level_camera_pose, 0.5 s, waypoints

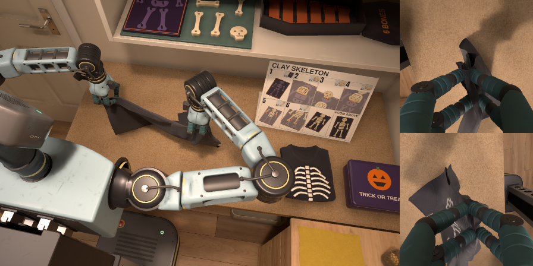R 0 853 481, -1 100 0, -30 0 -95, 0, tips 18 -3 130, 19 8 131, -19 20 129, -19 5 127. L -330 885 611, 1 100 0, 27 0 96, 0, tips 19 9 132, 19 -8 132, -19 4 127, -19 21 129. Base. Camera 1164, 0 88 47, 100 0 0
R500713370499600500470500405000t500500500i500500500m500500500r500500500 L417721403501600500527500596000t500500500i500500500m500500500r500500500 B500500500

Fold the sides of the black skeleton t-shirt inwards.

R493700365499600500473500404000t500529479i500458465m500464479r500530472 L408710393501600500525500597000t500469479i500543463m500531471r500462477
